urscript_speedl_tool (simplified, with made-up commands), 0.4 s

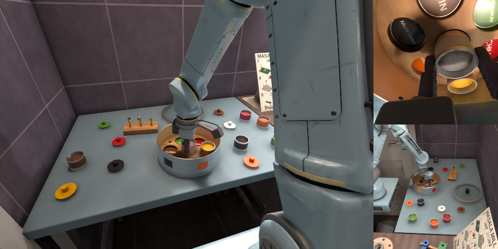R 3 353 421, 0 100 0, 21 0 98, 47. Camera 402, 0 53 85, 100 0 0

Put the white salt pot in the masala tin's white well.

speedl(in_tool([-0.001, 0.000, 0.025, 0.00, 0.00, 0.00]), a=5)
rq_move(121)
